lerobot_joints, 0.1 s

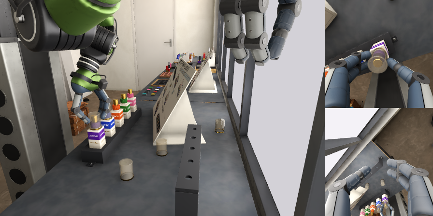R joints 27 22 105 42 -110 125, 549 -378 361, 0 0 -100, -64 -77 0, 33, tips 0 -26 145, 12 25 147, -12 25 146. L joints -67 -19 115 29 -75 125, 152 -61 140, 3 7 -100, -50 -86 -8, 32, tips 0 25 144, 12 -24 146, -12 -24 146. Torso joints 777. Base. Camera 484 -653 377, -18 93 -32, 98 18 -2
{"right_j1.pos": 26.7, "right_j2.pos": 22.4, "right_j3.pos": 105.3, "right_j4.pos": 42.1, "right_j5.pos": -110.3, "right_j6.pos": 124.8, "right_grip.pos": 27, "right_thumb_x.pos": 0.0, "right_thumb_y.pos": -26.0, "right_thumb_z.pos": 145.3, "right_index_x.pos": 11.5, "right_index_y.pos": 24.7, "right_index_z.pos": 146.8, "right_middle_x.pos": -11.5, "right_middle_y.pos": 24.5, "right_middle_z.pos": 146.4, "left_j1.pos": -67.5, "left_j2.pos": -19.3, "left_j3.pos": 115.0, "left_j4.pos": 28.8, "left_j5.pos": -74.6, "left_j6.pos": 124.6, "left_grip.pos": 25, "left_thumb_x.pos": 0.0, "left_thumb_y.pos": 24.7, "left_thumb_z.pos": 143.9, "left_index_x.pos": 11.5, "left_index_y.pos": -24.0, "left_index_z.pos": 146.1, "left_middle_x.pos": -11.5, "left_middle_y.pos": -24.1, "left_middle_z.pos": 145.8, "t1.pos": 776.7, "forward.pos": 0.0, "left.pos": 0.0, "turn_left.pos": 0.0}

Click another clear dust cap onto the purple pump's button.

{"right_j1.pos": 26.7, "right_j2.pos": 22.4, "right_j3.pos": 105.3, "right_j4.pos": 42.1, "right_j5.pos": -110.4, "right_j6.pos": 124.8, "right_grip.pos": 27, "right_thumb_x.pos": 0.0, "right_thumb_y.pos": -26.2, "right_thumb_z.pos": 145.3, "right_index_x.pos": 11.5, "right_index_y.pos": 25.4, "right_index_z.pos": 146.7, "right_middle_x.pos": -11.5, "right_middle_y.pos": 24.8, "right_middle_z.pos": 146.5, "left_j1.pos": -64.6, "left_j2.pos": -16.9, "left_j3.pos": 115.1, "left_j4.pos": 29.1, "left_j5.pos": -78.6, "left_j6.pos": 123.5, "left_grip.pos": 27, "left_thumb_x.pos": 0.0, "left_thumb_y.pos": 24.7, "left_thumb_z.pos": 142.9, "left_index_x.pos": 11.5, "left_index_y.pos": -25.0, "left_index_z.pos": 146.1, "left_middle_x.pos": -11.5, "left_middle_y.pos": -25.1, "left_middle_z.pos": 145.8, "t1.pos": 776.8, "forward.pos": 0.2, "left.pos": -0.2, "turn_left.pos": 0.0}
